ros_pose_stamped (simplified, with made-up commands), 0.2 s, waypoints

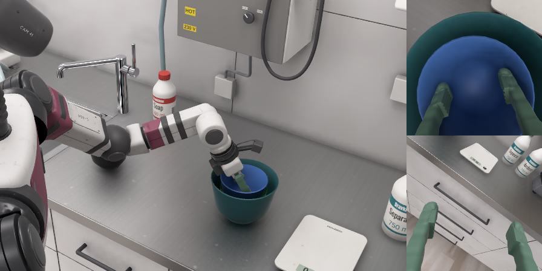R 497 -309 1092, 49 72 -50, 87 -44 23, 100. L 584 276 1048, 46 2 -89, 4 -100 0, 70. Camera 199 -745 1901, 22 81 -54, 97 -23 4
right_pose: {position: {x: 0.4966, y: -0.3089, z: 1.0919}, orientation: {x: -0.706, y: -0.501, z: -0.470, w: 0.173}}
right_gripper: {position: 0.1000}
left_pose: {position: {x: 0.5844, y: 0.2757, z: 1.0478}, orientation: {x: -0.972, y: -0.021, z: -0.235, w: 0.005}}
left_gripper: {position: 0.0697}

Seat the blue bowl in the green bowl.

right_pose: {position: {x: 0.4963, y: -0.3087, z: 1.0921}, orientation: {x: -0.706, y: -0.501, z: -0.470, w: 0.173}}
left_pose: {position: {x: 0.5842, y: 0.2757, z: 1.0487}, orientation: {x: -0.972, y: -0.022, z: -0.236, w: 0.005}}
left_gripper: {position: 0.0722}
